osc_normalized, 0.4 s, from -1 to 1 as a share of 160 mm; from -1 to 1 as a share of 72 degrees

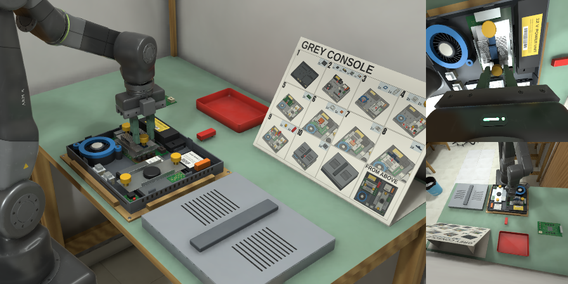R 440 21 56, 0 0 -100, 98 -22 0, 29. Base. Camera -286 -892 734, 63 58 -52, 68 -73 0

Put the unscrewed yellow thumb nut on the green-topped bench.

[0.002, -0.003, 0.003, -0.001, -0.001, -0.633, 0.48, 0.000, 0.000, 0.000]
